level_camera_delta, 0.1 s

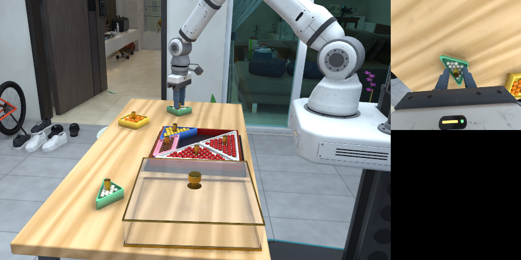R -51 416 1346, 0 100 0, -46 0 -89, 33. Camera 460, 1 36 93, 100 -3 0

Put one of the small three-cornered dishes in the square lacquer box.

R500499499500500500467
